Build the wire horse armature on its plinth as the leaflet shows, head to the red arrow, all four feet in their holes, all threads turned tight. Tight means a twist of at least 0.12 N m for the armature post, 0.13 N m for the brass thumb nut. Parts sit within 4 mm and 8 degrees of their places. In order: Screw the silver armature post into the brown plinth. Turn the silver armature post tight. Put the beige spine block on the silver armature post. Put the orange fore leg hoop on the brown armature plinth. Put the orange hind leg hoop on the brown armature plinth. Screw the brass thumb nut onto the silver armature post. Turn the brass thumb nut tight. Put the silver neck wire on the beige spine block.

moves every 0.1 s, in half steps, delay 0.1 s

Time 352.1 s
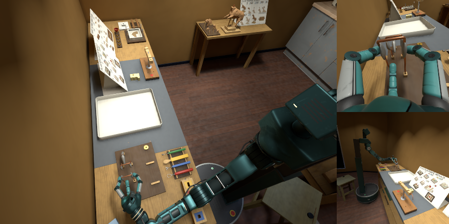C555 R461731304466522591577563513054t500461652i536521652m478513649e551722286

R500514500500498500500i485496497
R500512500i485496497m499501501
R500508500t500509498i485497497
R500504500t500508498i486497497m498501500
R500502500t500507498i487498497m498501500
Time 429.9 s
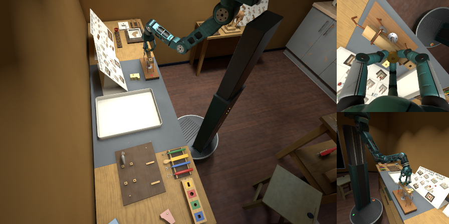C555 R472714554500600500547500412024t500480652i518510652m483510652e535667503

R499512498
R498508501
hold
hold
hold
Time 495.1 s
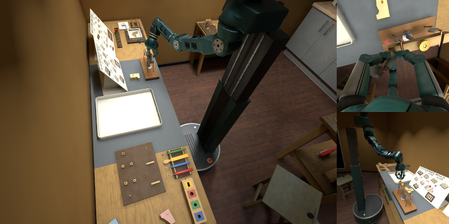C555 R478713531490599508546498589014t500486652i514508652m486508652e530653489

R500512500i492498497
R500508500i492498497
Ri492498497
R500502500i492498497
Ri492498497
Ri491498496
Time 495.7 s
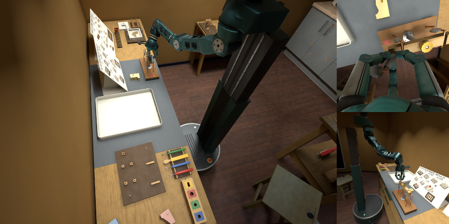C555 R478715531490599508546498589014t500486652i514508652m486508652e530653489

Rt499506498i490497496m511493494
Rt500505498i492498496m509495495
Rt500502499i497499499m503498498
Rt500499500i501500500m499500500
R500500500t500498500i501501500
Rt500498500i502501500m499501500
R500500500t500498500i502501500m498501500
Rt500494500i505503500m495503500
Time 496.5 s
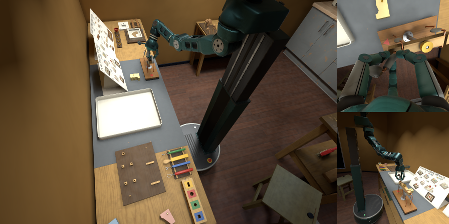C555 R478715531490599508546498589017t500484652i515509652m485509652e530653489

Rt500489500i509505500m491505500
hold
hold
hold
hold
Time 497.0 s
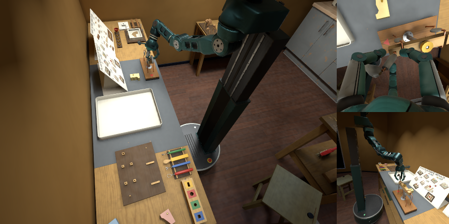C555 R478715531490599508546498589038t500473652i524514652m476514652e530653489

hold
hold
R500486500504500502500t500494500i505503500m495503500
R500470500508500507500t500489500i510506500m490506500
R502452496511500512500t500486500i513507500m488507500
R504438495516498515500
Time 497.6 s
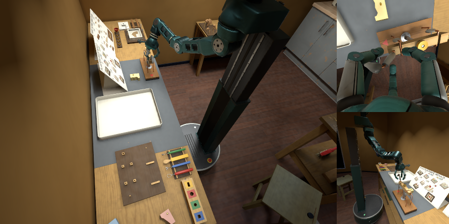C555 R478710531487598512546496589054t500465652i530517653m470518653e531656487

R505440494524498519500m495503500
R507452492527498522500t500498500
R510464487531494524500
R515472484534494525500
R522476476536494525500
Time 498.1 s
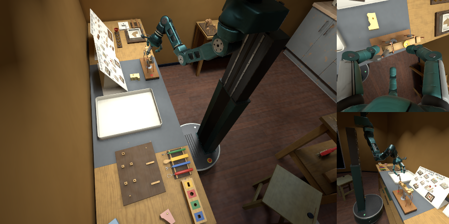C555 R479696530466588535545483587070t500457652i538522652m463521652e539671478

R527474470539492526500
R536470461540490523500
R539470456537492520500
R531476464528494511500
R522484476516496505500
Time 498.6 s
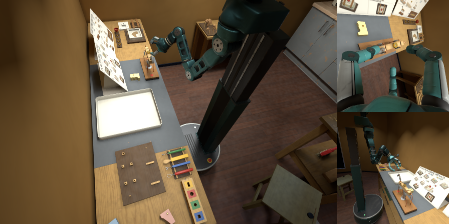C555 R488688520447562558545462581070t500457652i538522652m463521652e552687460

R510492487507498502500
R503498498503498500500
R498500501
hold
hold
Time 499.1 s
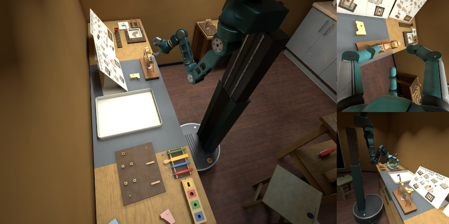C555 R490686518445558560544458580070t500457652i538522652m463521652e555690456

hold
hold
hold
hold
hold
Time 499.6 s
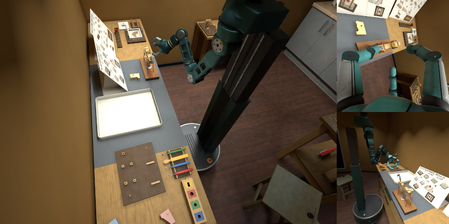C555 R490686518445558560544458580070t500457652i538522652m463521652e555690456

hold
hold
hold
hold
hold
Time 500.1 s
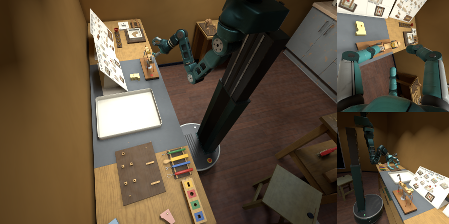C555 R490686518445558560544458580070t500457652i538522652m463521652e555690456

done
